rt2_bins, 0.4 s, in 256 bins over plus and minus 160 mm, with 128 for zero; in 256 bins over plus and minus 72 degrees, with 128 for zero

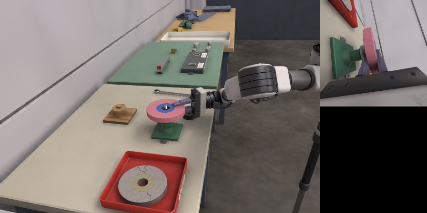R 764 -5 965, 91 41 0, 0 0 100, 20. Base. Camera 699 854 1467, 13 -86 -50, -99 -11 -7

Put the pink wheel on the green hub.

0 128 128 123 128 128 128 255 128 128 128
